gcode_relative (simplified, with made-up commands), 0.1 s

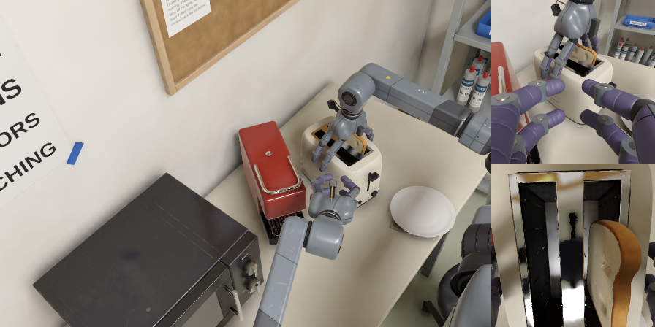R 492 -660 163, 10 -6 -99, -51 -86 0, 151, tips 22 -96 171, 22 98 170, -22 98 170, -22 -99 170. L 446 -438 256, 18 -90 -41, -98 -19 0, 20, tips 22 19 176, 22 -20 176, -22 -20 176, -22 20 176. Camera 243 354 1301, 34 -56 -75, -90 -42 -9

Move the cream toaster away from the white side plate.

T1 M100 (thumb) 0.0 2.2 0.5
T1 M100 (index) 0.0 -6.0 1.7
T1 M100 (middle) 0.0 -9.0 3.3
T1 M100 (ring) 0.0 9.7 4.8
